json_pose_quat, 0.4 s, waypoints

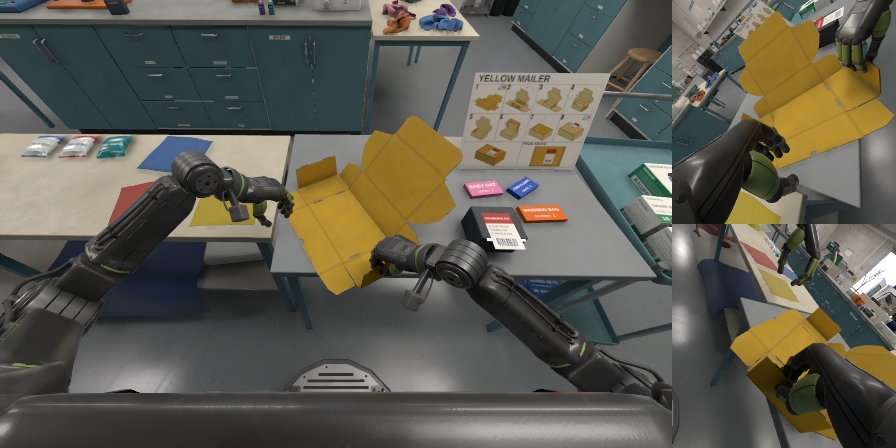R 364 -112 864, 6 7 -100, 72 69 9, 0, tips 18 44 122, 22 57 125, 5 54 123, -12 52 120, -27 54 109. L 474 146 932, 0 0 -100, -63 78 0, 34, tips 15 -23 124, 21 -71 125, 5 -71 125, -13 -72 122, -28 -74 109. Base. Head 0 54. Camera 95 0 1428, 59 0 -81, 0 -100 0
{"right": {"position": [0.364, -0.112, 0.864], "rotation": [0.012, 0.393, 0.918, 0.045], "gripper": 0.000, "thumb": [0.018, 0.044, 0.122], "index": [0.022, 0.057, 0.125], "middle": [0.005, 0.054, 0.123], "ring": [-0.012, 0.052, 0.120], "little": [-0.027, 0.054, 0.109]}, "left": {"position": [0.474, 0.146, 0.932], "rotation": [0.001, 0.335, -0.942, 0.002], "gripper": 0.034, "thumb": [0.015, -0.023, 0.124], "index": [0.021, -0.071, 0.125], "middle": [0.005, -0.071, 0.125], "ring": [-0.013, -0.072, 0.122], "little": [-0.028, -0.074, 0.109]}, "base": [0.000, 0.000, 0.000], "head": [-0.001, 0.944]}

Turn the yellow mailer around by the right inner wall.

{"right": {"position": [0.380, -0.152, 0.863], "rotation": [0.004, 0.249, 0.967, 0.048], "thumb": [0.018, 0.066, 0.111], "index": [0.020, 0.039, 0.117], "middle": [0.005, 0.051, 0.122], "little": [-0.027, 0.053, 0.109]}, "left": {"position": [0.473, 0.146, 0.932], "rotation": [0.001, 0.335, -0.942, 0.001]}}
